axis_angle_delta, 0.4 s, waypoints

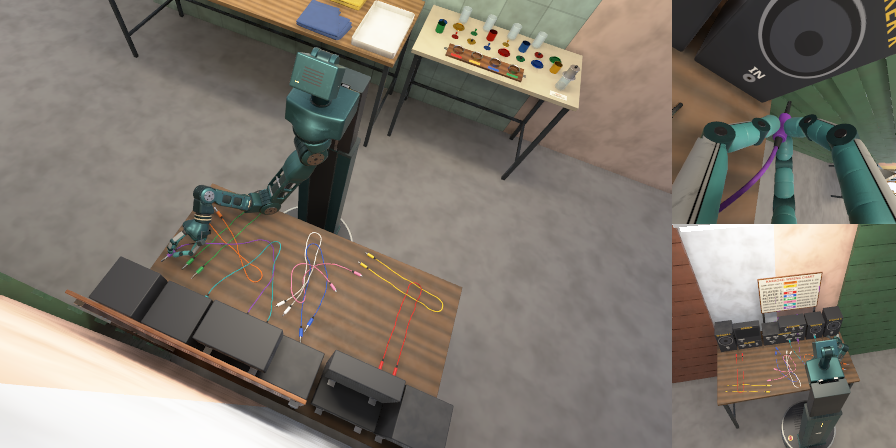R 543 -329 133, 82 -41 -41, -21 -87 46, 8, tips 0 -14 151, 8 5 150, -12 7 152. Base. Camera 831 304 1374, -47 -10 -88, -39 91 11

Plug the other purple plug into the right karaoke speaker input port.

position: 3.2 0.2 -6.4; rotation: -0.11 -0.34 0.93 20.1; gripper: 0.0; thumb: 0.1 1.6 -0.9; index: -1.6 -1.3 -1.3; middle: 1.9 -0.9 -1.2
base: 0.0 0.0 0.0
